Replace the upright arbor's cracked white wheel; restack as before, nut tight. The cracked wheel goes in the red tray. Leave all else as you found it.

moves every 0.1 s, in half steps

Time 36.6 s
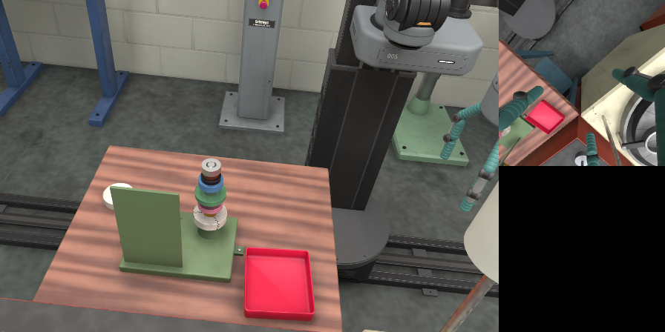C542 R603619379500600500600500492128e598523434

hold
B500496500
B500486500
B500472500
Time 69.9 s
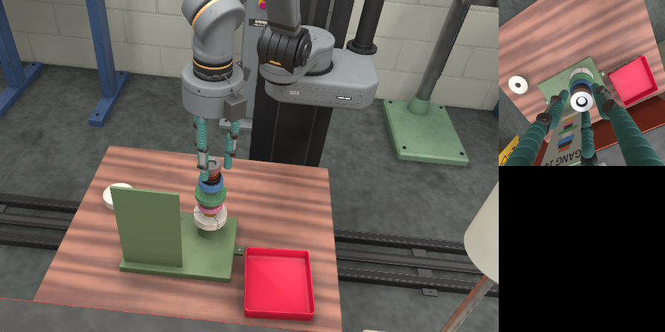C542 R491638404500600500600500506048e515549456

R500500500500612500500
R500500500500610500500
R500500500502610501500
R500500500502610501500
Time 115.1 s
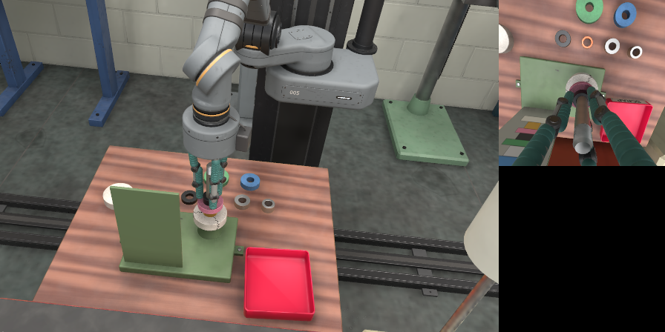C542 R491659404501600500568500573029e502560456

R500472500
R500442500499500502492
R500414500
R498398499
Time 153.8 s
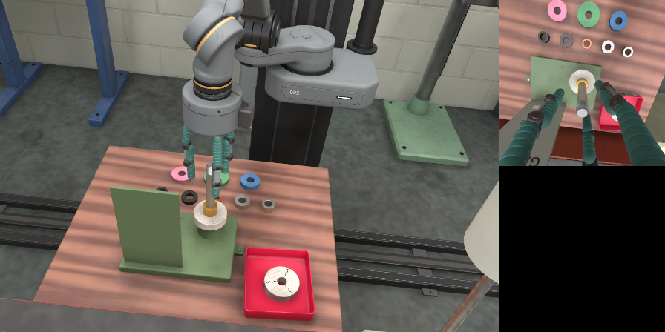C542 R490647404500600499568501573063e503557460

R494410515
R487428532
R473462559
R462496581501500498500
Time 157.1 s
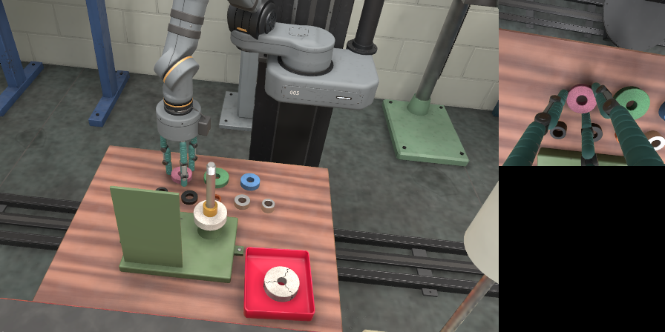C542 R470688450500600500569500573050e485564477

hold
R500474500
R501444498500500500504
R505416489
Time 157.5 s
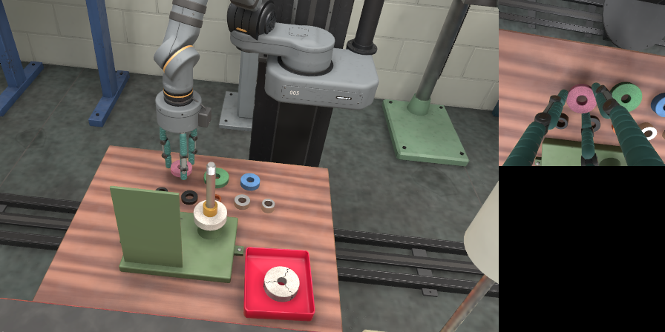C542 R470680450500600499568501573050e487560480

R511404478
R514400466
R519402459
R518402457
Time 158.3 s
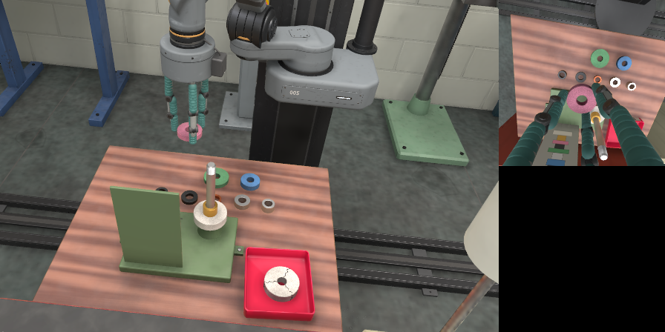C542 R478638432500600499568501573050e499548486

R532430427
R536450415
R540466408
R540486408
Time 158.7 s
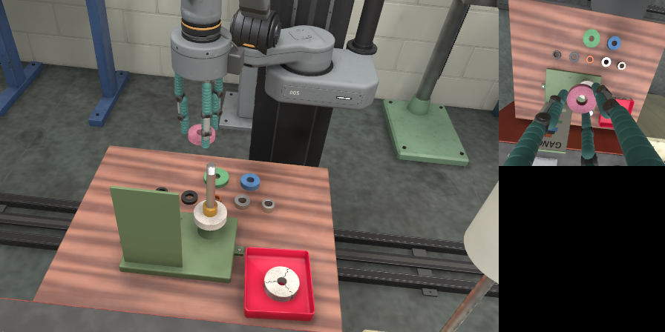C542 R486628414500600500568500573050e502550472

R537506416
R525528444e503526451
R510542475
R501538496
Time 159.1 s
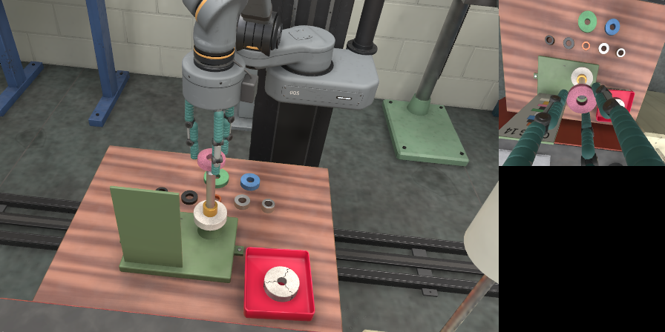C542 R491634404500600500568500573050e504555461

R500530500
R500518500
R500506500
hold
hold
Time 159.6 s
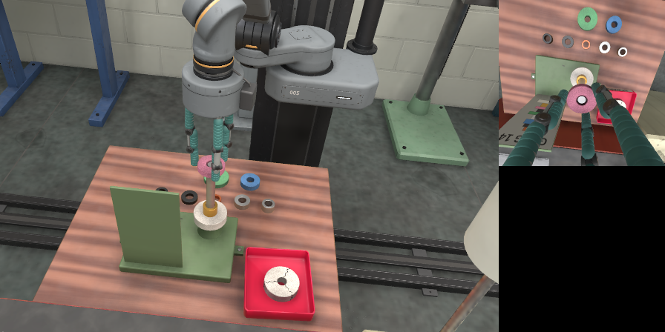C542 R491637404500600500568500573050e503556461

R500520500
R500544500
R500568500
R500582500
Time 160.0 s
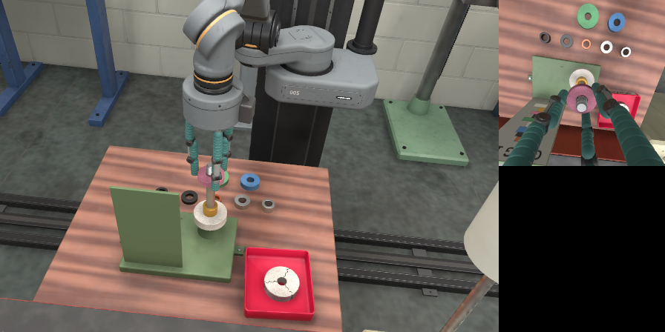C542 R491646404500600500568500573050e503558460

R500582500
R500574500
R500552500
R500530500500500500515
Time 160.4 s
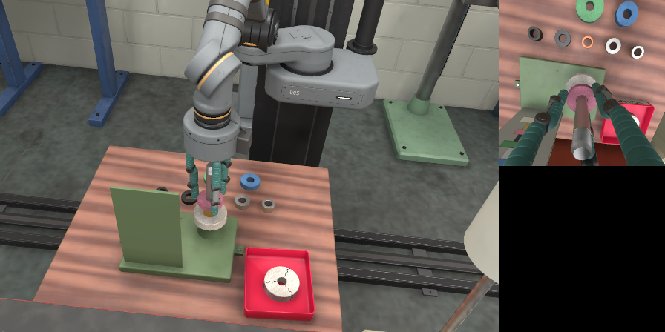C542 R491662404500600500568500573050e501562456

R500512500
hold
hold
hold
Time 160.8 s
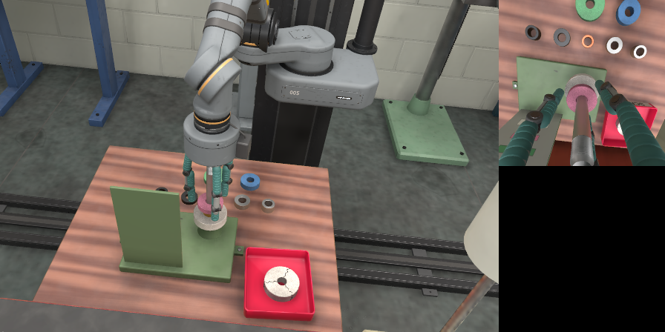C542 R491663404500600500569500573065e501563455

hold
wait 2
R500474500
R500444500500500500482
R500418500
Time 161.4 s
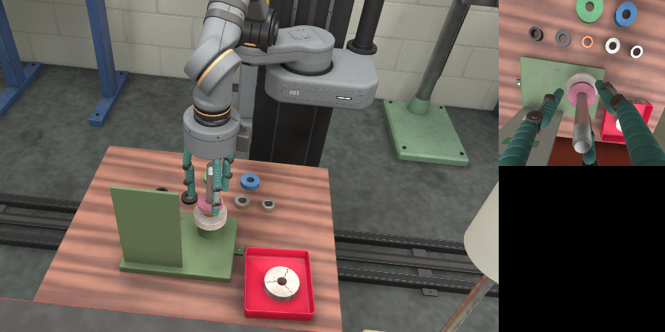C542 R491657404500600500569500573065e502561457

R499404502
R499398502
R495402507
R473430525
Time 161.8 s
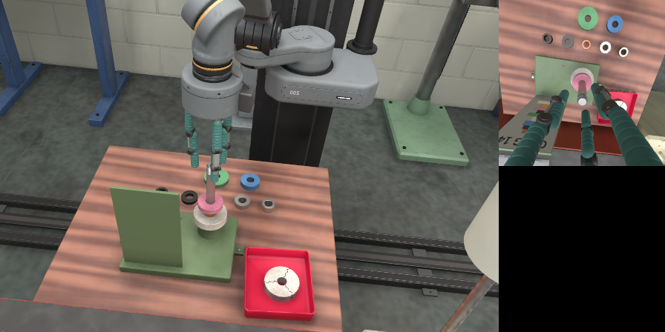C542 R490636404500600499568500573047e504555462

R448464546
R430496564e465496549
R427520568e463500549
R433544563
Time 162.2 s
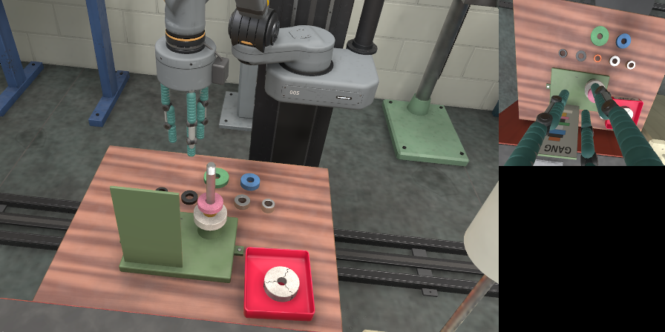C542 R476633417500600500569500573047e498553472

R443564553
R454580541
R465590532
R473596525
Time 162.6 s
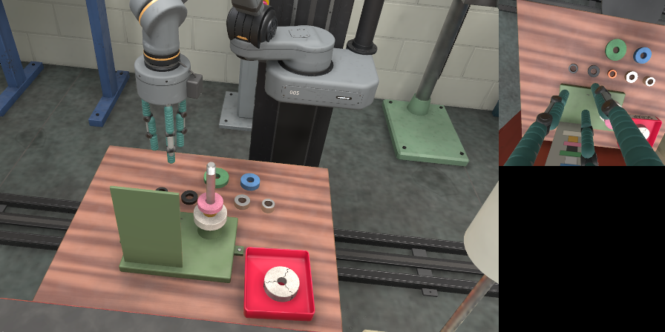C542 R466650426500600500568500573047e491555475

R478600521
R479600519
R479596519
R482580514
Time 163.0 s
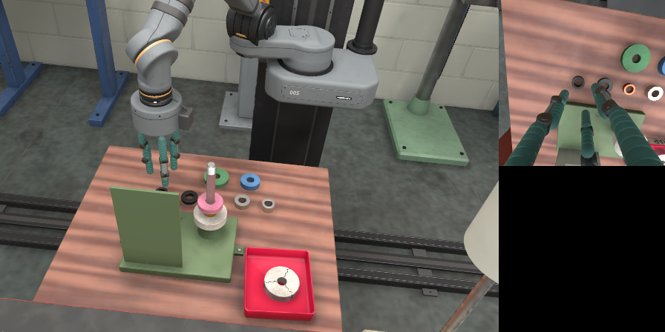C542 R461672431500600501569499573047e485563471

R487558511
R493530507
hold
hold
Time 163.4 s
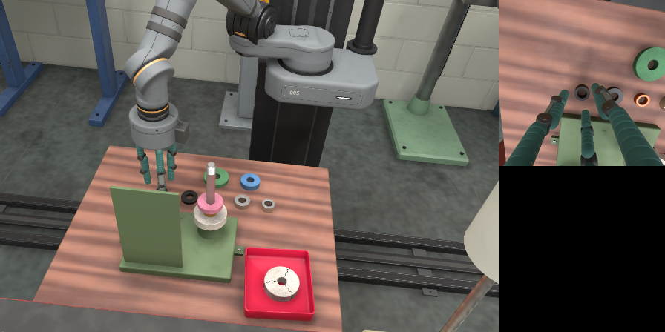C542 R459680433500600500569500573047e482566470

hold
R501514498
R501530498
R500536500e493524495
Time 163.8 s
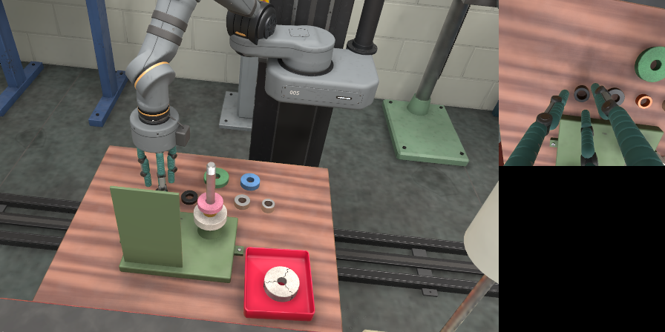C542 R460683432500600500569500573047e481568468

R500532500500500500475
R500520500
R500508497
hold
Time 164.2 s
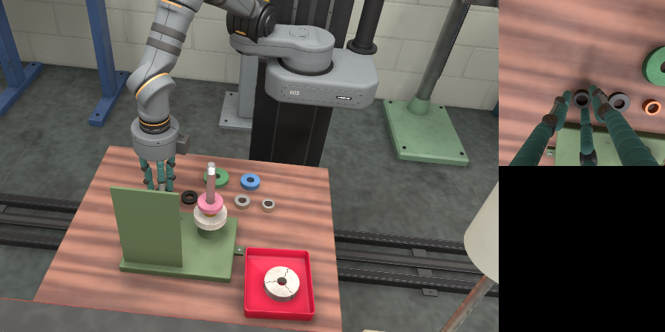C542 R460688432500600500569500573036e480572467

hold
hold
R500474500
R503446500500500500492
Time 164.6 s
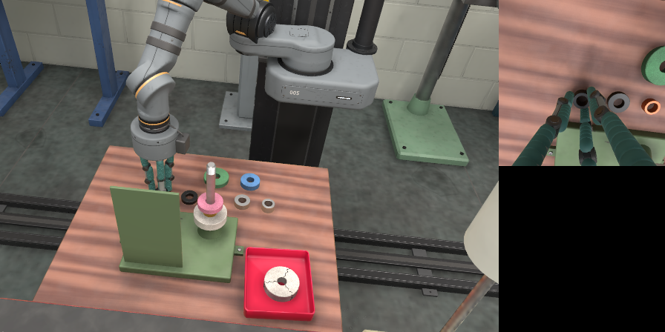C542 R460688432500600500569500573028e481570468

R508422496
R513408489
R517402483501500498504
R522400479
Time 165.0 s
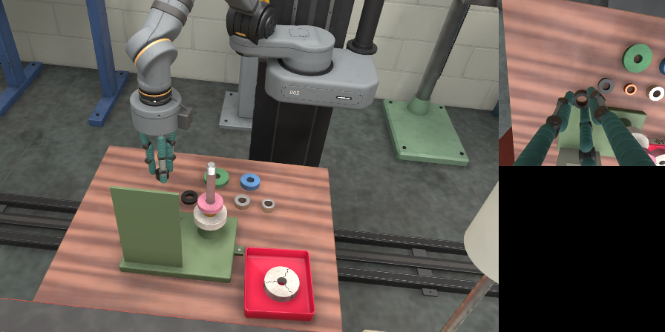C542 R462667430500600500568500573028e486561473

R526402477
R527402475
R527404475
R530406472
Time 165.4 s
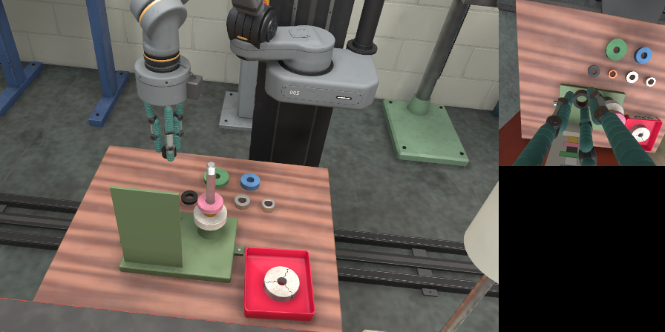C542 R467648426500600500568500573028e493554476

R541416463
R551426453
R560442442
R567464437
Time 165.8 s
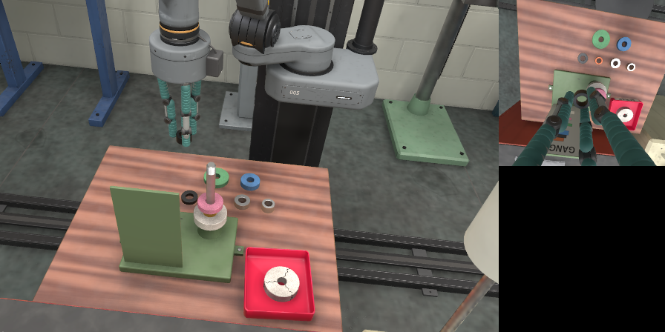C542 R478629415500600500568500573028e499552470

R566488439
R561510445
R537528465e510516475
R515538486
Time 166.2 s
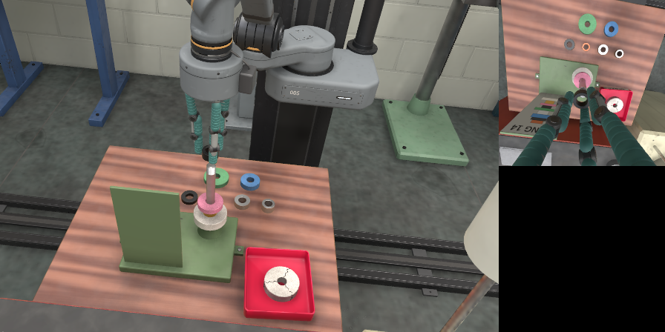C542 R490629404500600501568499573028e504555461

R501536498
R499528502
R500516500
hold
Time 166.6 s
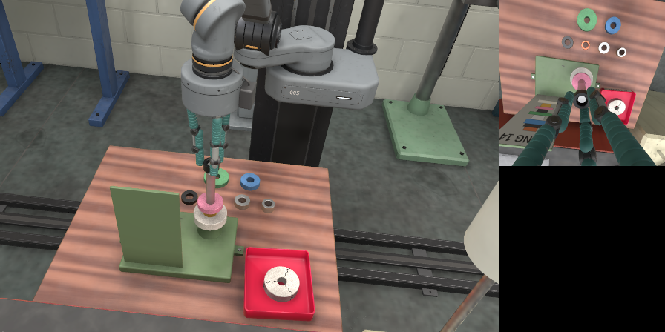C542 R491637404501600500568500573028e503556461

hold
R500518500
R500538500
R500562500
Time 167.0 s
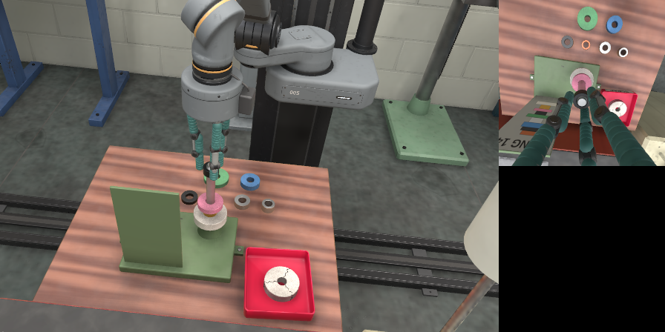C542 R490639404500600500568500573028e503557460

R498576499
R500572500
R500560500
R498542499
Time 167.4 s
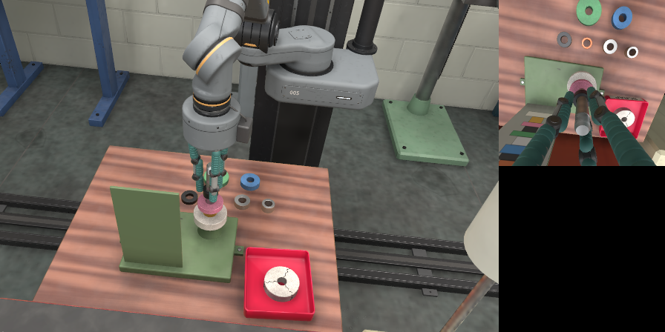C542 R490656404500600500568500573028e502560458

R500528500500500500515
R500512500
hold
hold
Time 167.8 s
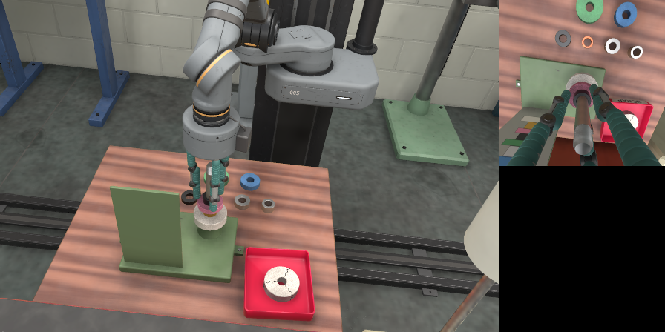C542 R490660404500600500568500573041e501562457

hold
hold
R500474500
R500446500500500500536
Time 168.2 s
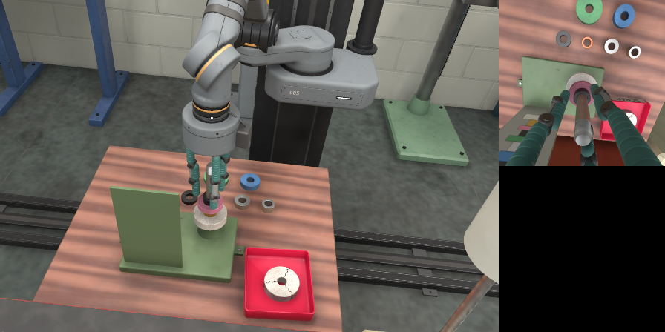C542 R490658404501600500568500573043e502561457

R500422500
R500406500
R501404508
R501416523
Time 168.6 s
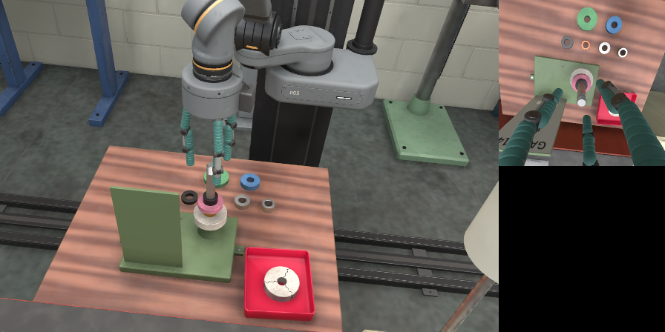C542 R491636405500600499568500573073e504555462

R501448554
R501482584e499474580
R503510600
R501526599
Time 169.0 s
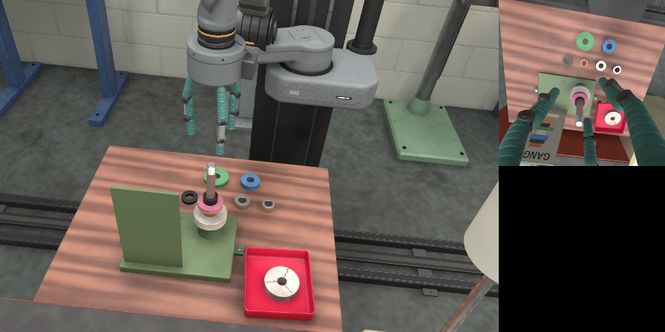C542 R491634423500600499568501573079e504549477

R504546588
R503564576
R502580563
R501588547
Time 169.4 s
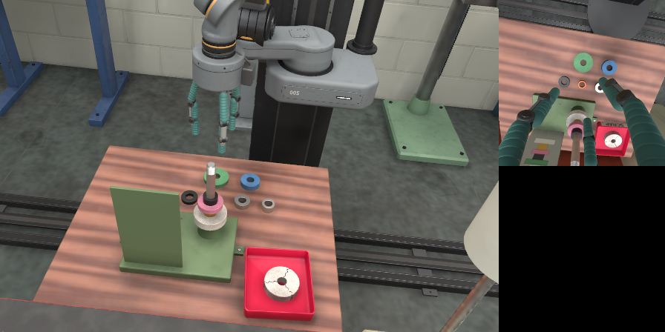C542 R492649438500600500568500573079e504547489

R501594537
R501596533500500500500
R502596531
R501594530e486530468
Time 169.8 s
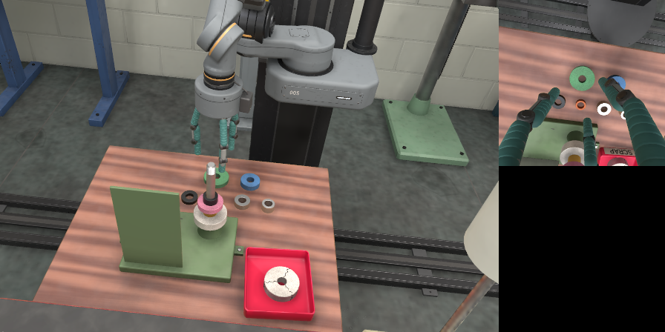C542 R492670446500600500568500573079e502551484

R500578524e487532474
R500554517
R500528510
hold
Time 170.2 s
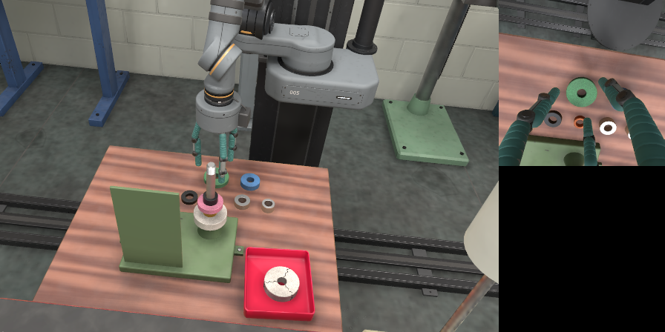C542 R492681449500600500568500573079e499556479

hold
hold
R500516497
R500532497
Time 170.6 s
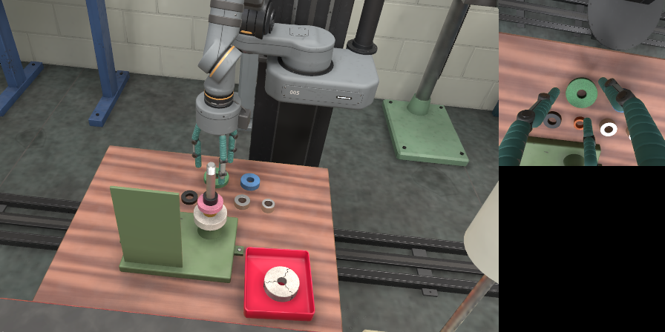C542 R492683449500600500568500573079e499557478

R500538497
R500532500500500500475
R500520500
R500508500
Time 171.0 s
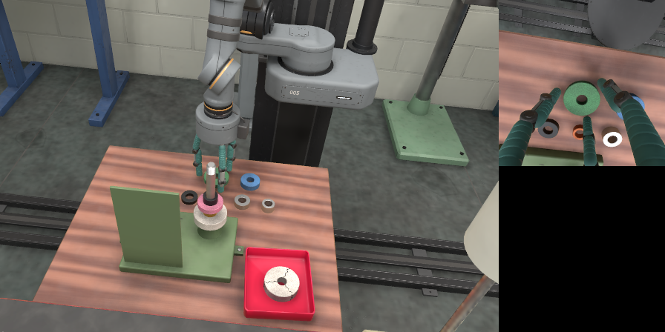C542 R492689449500600500568500573071e498561473

hold
hold
hold
hold
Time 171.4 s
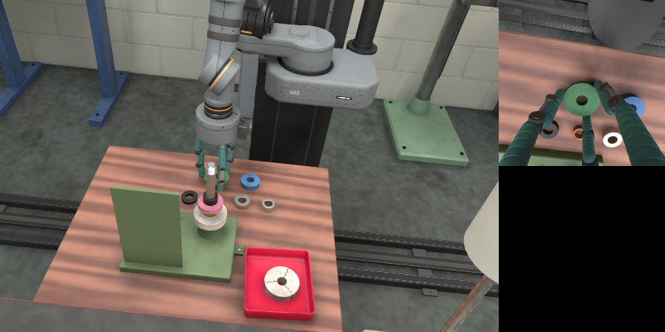C542 R492689449500600500568500573061e498561473

R500500500500500500492
hold
hold
R500474500
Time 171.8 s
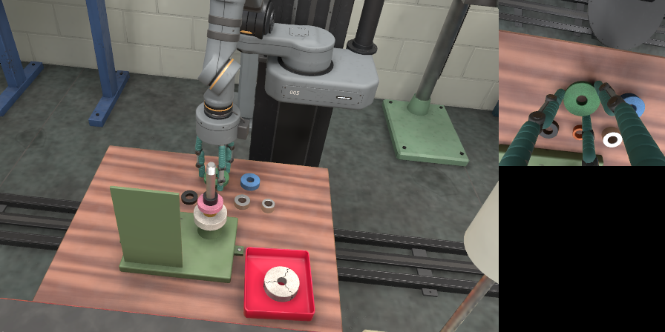C542 R492688449500600500568500573060e498561473

R500444497
R500418490
R500404483
R499398474
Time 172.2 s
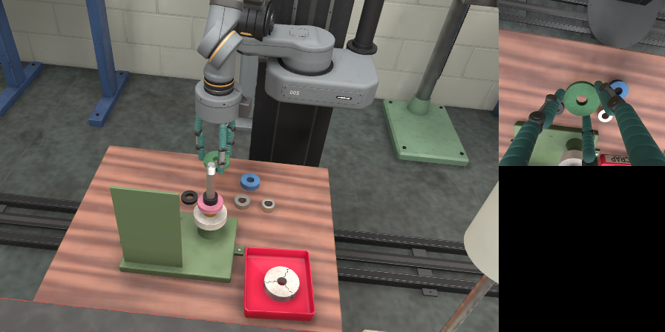C542 R492669446500600500568500573060e501552483

R499398470
R499400467
R498398464
R499400460
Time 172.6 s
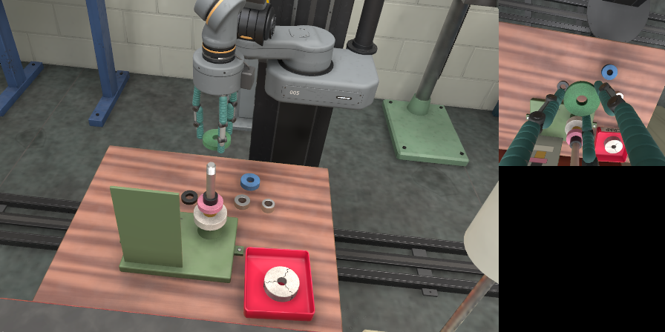C542 R492647439500600500568500573060e504547490

R499406453
R498416437
R498430423
R497450407
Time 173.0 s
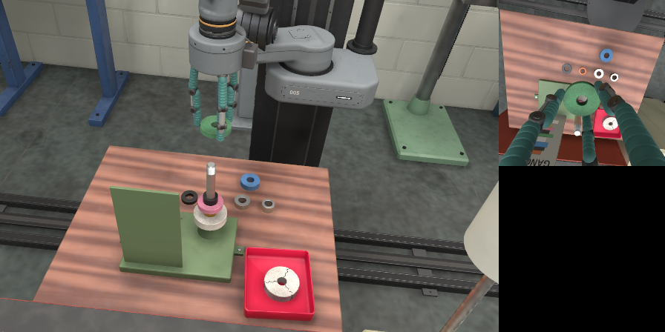C542 R491630425501600500568499573060e505547484

R496470399
R497492400e494534408
R498510410e495536418
R499528443e497526449
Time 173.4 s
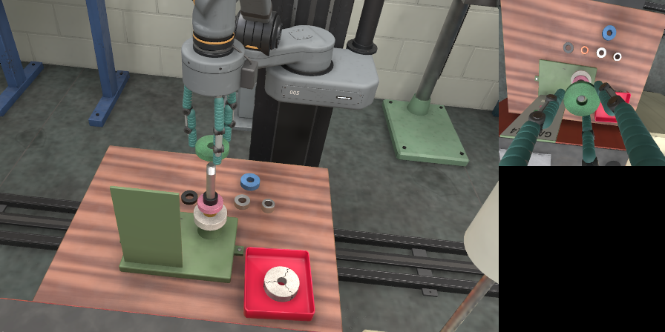C542 R491629405501600501568499573060e504553464

R499542474
R500540493
R500530497
R500516500
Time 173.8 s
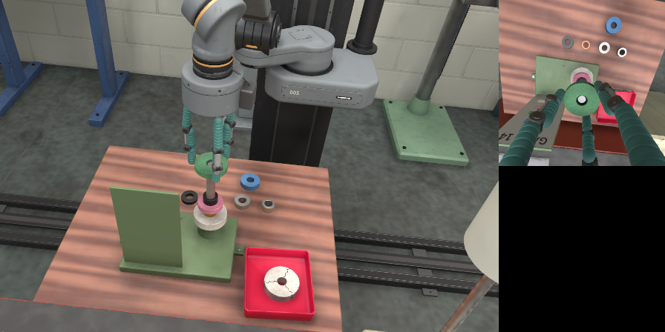C542 R491637404500600500568500573060e503556461

hold
hold
hold
R500524500
